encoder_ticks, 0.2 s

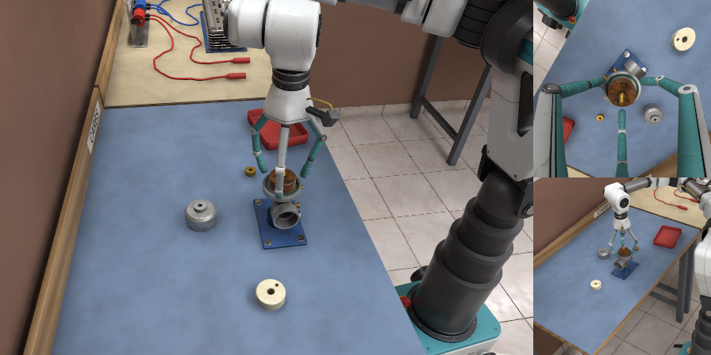R joints 101 38 -90 102 -85 93 -121, 495 -84 125, 0 0 -100, 100 9 0, 75, tips 0 -44 199, 38 22 199, -38 22 200. Torso joints 297. Camera 711 479 647, -23 -72 -66, -96 28 4
3195,2481,1020,3204,1086,3102,667,75,0,-44,199,38,22,199,-38,22,200,297

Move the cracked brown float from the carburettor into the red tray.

3195,2481,1020,3204,1086,3102,666,68,0,-39,199,34,19,199,-33,19,200,297
